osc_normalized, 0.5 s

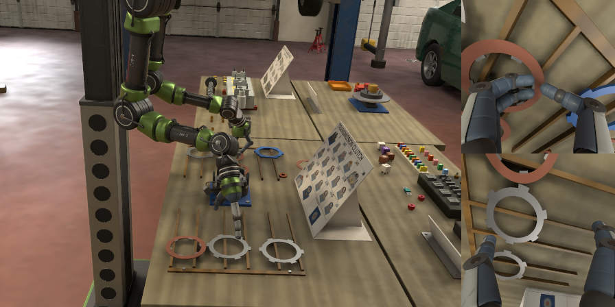R 342 -419 892, 0 -1 -100, -35 94 0, 126, tips 0 -78 144, 12 88 140, -12 104 128. L 400 245 834, 0 0 -100, 84 54 0, 7, tips 0 12 129, 12 -14 131, -12 -12 131. Base. Camera 293 -1649 1650, 3 92 -40, 100 -1 5

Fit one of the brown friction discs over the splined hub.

[0.000, 0.000, 0.000, 0.000, 0.000, 0.000, -1.00, 0.000, 0.000, 0.000, 0.000, 0.000, 0.000, 0.000, 0.000, 0.000, 0.000, 0.000, 0.000, 0.000, 0.000, 0.000, 0.79, 0.000, 0.120, 0.063, 0.000, -0.113, 0.057, 0.000, -0.106, 0.051, 0.000, 0.000, 0.000]
